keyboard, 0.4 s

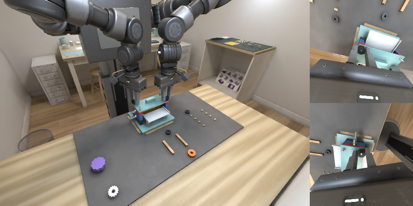R -88 372 519, 0 100 0, -83 0 56, 24. L 58 373 551, 0 100 0, -81 0 -59, 23. Base. Camera 497, 1 59 80, 100 -1 0

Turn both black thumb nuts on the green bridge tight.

R> d1 e27 z15 L> e27 z10
